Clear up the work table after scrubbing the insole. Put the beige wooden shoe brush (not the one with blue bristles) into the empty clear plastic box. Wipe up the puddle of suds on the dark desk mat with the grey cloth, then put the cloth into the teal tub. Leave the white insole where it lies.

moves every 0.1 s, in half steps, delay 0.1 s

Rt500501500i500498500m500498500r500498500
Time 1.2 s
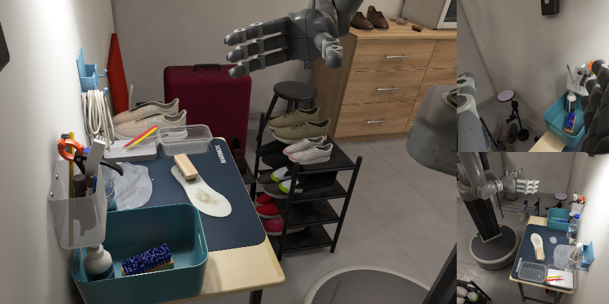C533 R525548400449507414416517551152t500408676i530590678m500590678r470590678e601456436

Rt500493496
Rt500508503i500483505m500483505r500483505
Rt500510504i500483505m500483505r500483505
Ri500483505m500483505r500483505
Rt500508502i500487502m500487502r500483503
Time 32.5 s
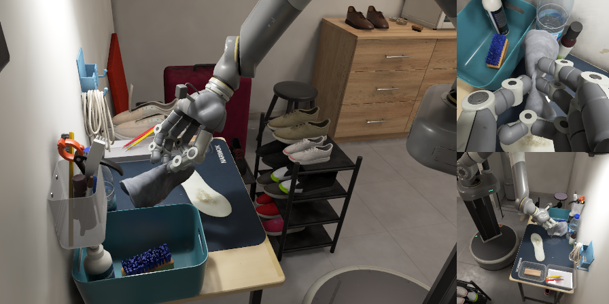C533 R474616412448573456436501576002t500487676i530515678m500512678r470475619e554492393

R500596500e460572501
R502588501
R503578499
R502566501
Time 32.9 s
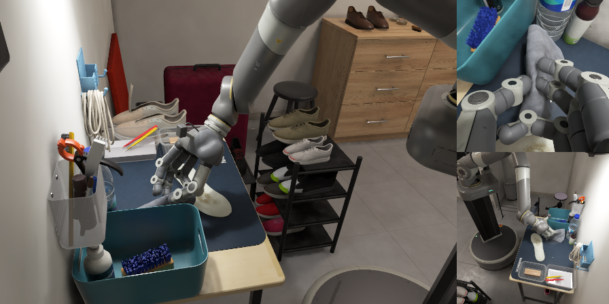C533 R474638411448573456436501577002t500487676i530515678m500512678r470475619e545508394

R507548503
R514532502
R524518496
R532514489
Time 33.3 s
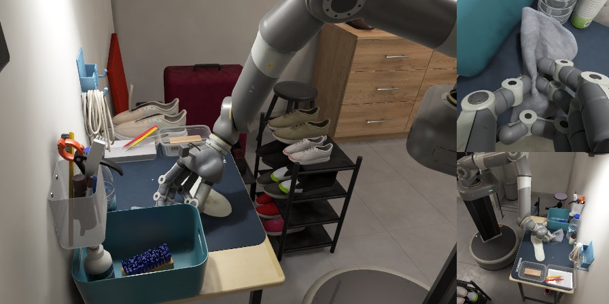C533 R475648412447573456436500577002t500487676i530515678m500512678r470475619e542516396

R525514476
R511514468
R492514470e502512477
R476514480
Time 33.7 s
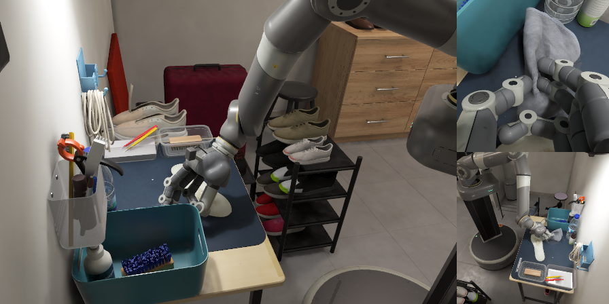C533 R478648409446572457437499577002t500488675i530515678m500514678r470475619e543515393

R474512499
R480512515
R498510523
R515508525
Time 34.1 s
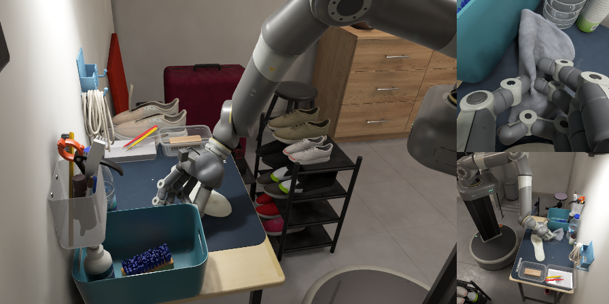C533 R474649409447573456436500577001t500484676i530515678m500509676r470475619e542517393

R525504516
R531496506
R521476501
R509452500
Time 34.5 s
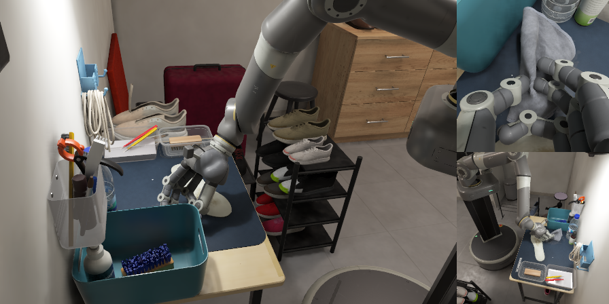C533 R478648411447573456436500577002t500484676i530515678m500510677r470475619e542515395

R505430498
R505414498e534430489
R506404501e542424491
R509400500500500500500e549420495
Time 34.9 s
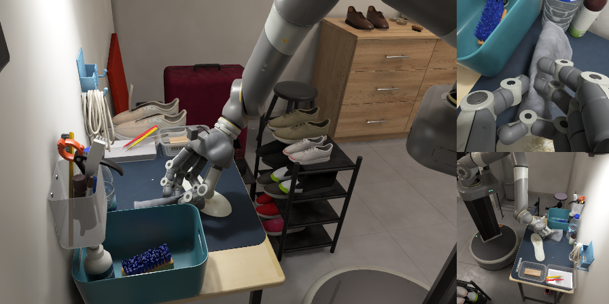C533 R480634411447573457436500577002t500484676i530515678m500509677r470475619e548503393

R511400492500504500500e558420490
R508404475500508500500e567422481
R503422446501514498500e573434459
R498442421502522496500e575448440
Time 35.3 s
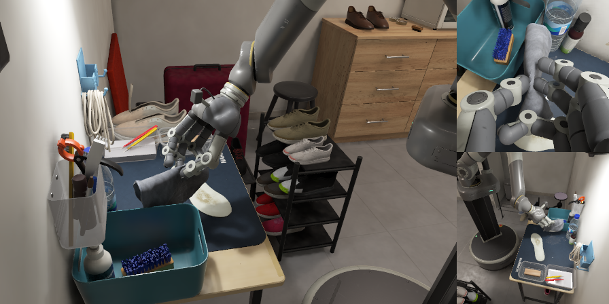C533 R482612409446573459439500579002t500484676i530515678m500509677r470475619e561485391

R493466404501528498500e571468430
R492486396501530498500e565486424
R492496401501530498500
R492500410501526498500
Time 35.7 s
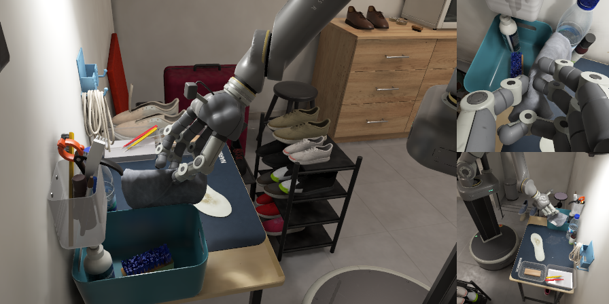C533 R480603389440574470455500590002t500484676i530515678m500510677r470475619e576477376

R494500424501522498500
R494500442503518499500
R498500468
R498500490500502500500
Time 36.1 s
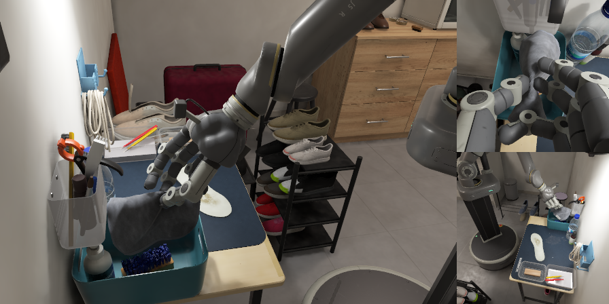C533 R478603373437576482472500596002t500485676i530515678m500510677r470475619e585477365

hold
hold
hold
hold
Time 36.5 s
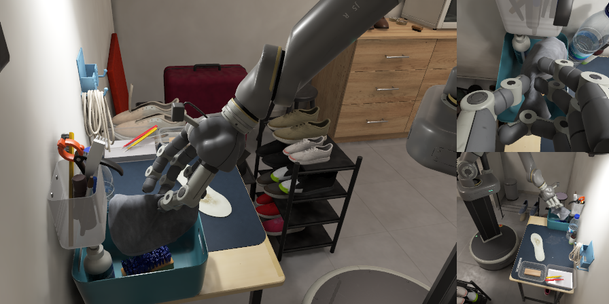C533 R478603371437576482473500596002t500485676i530515678m500510677r470475619e585478365

hold
hold
hold
hold
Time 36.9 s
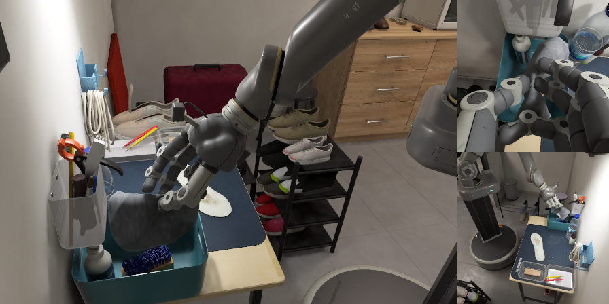C533 R478603371437576482473500596002t500485676i530515678m500510677r470475619e585478365

hold
hold
hold
hold
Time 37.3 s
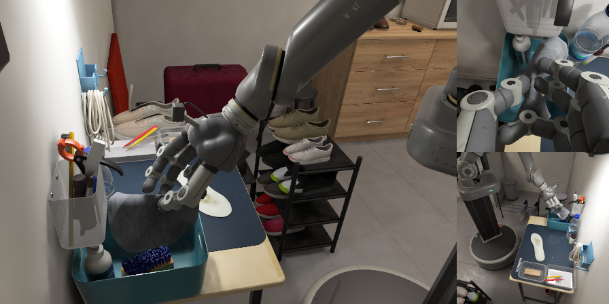C533 R478603371437576482473500596002t500485676i530515678m500510677r470475619e585478365

hold
hold
hold
hold
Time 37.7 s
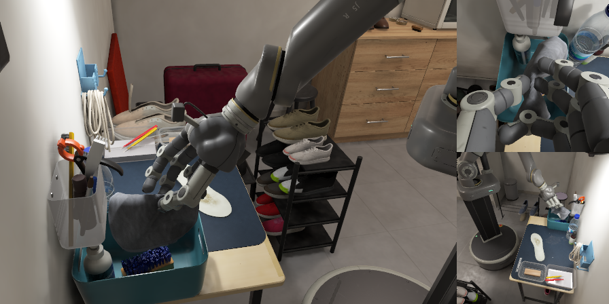C533 R478603371437576482473500596002t500485676i530515678m500510677r470475619e585478365

hold
hold
hold
hold
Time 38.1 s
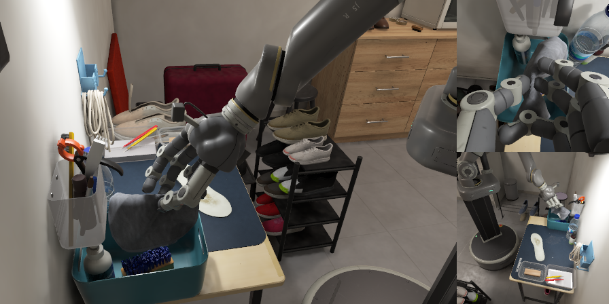C533 R478603371437576482473500596002t500485676i530515678m500510677r470475619e585478365

hold
hold
R494524499501500498500
R486550498503500495500
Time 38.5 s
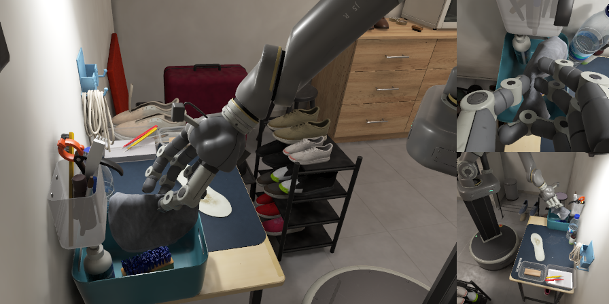C533 R478603371437576482473500596002t500485676i530515678m500510677r470475619e585478365

R481568498501500494500
R481574498501500494500
R486572498
R490564498502500496500
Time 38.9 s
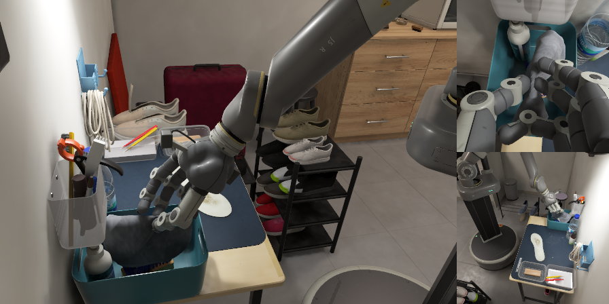C533 R474617371441579483473500596002t500485676i530515678m500510677r470475619e577488361

R494552499
R496538500
R498522499
hold
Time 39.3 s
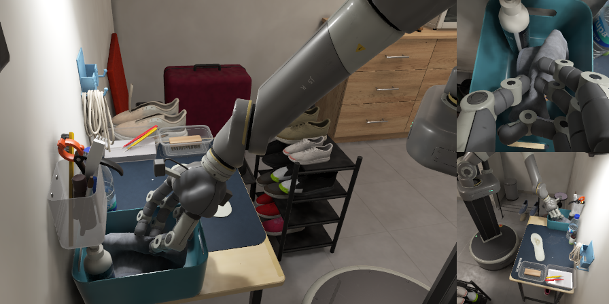C533 R473629371442580484473500596002t500485676i530515678m500510677r470475619e571498357

hold
hold
Rt500488499i500508499m500510501
Rt500487499m500508499
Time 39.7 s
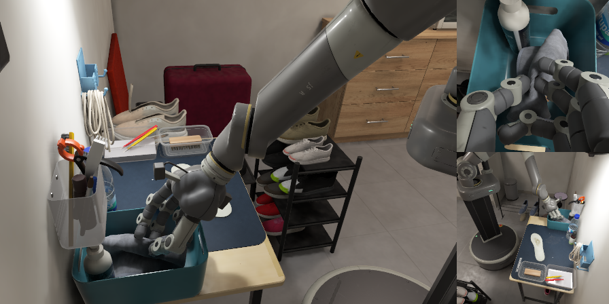C533 R473630370442580484473500596002t500485676i530515678m500510677r470475619e571499356

Rt500486500i500508500m500508500
Rt500483500i500511500m500509500
Rm500511501
Ri500507500m500511501
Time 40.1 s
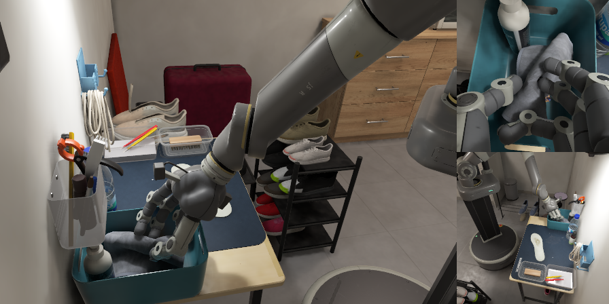C533 R473630370442580484473500596025t500470676i530524678m500519677r470475619e571499356

Rm500511501
Rm500511500
Rm500508500
hold
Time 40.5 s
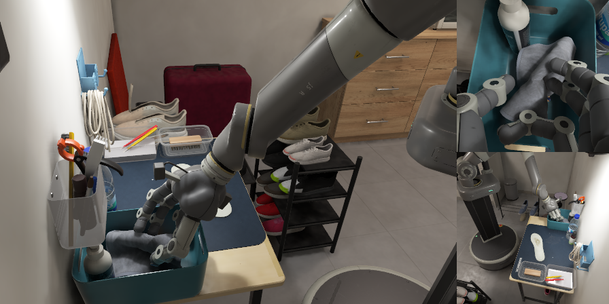C533 R473630370442580484473500596047t500461676i530531678m500532678r470475619e571499356

hold
R505468503
R512436503
R522416504
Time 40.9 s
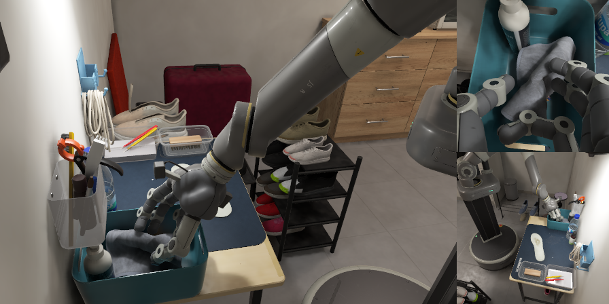C533 R473628371442580484473500596052t500461676i530531678m500537678r470475619e572497357

R531410508499500502500
R544416510497500507500
R554430512497500512500
R552446511498500510500
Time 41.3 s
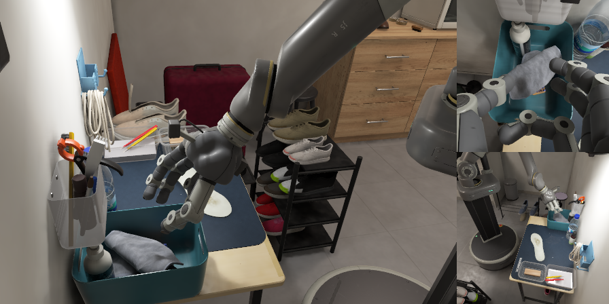C533 R480609372440578483473500596052t500461676i530531678m500537678r470475619e583480363

R540460508498500508500
R522480506499500506500
hold
hold
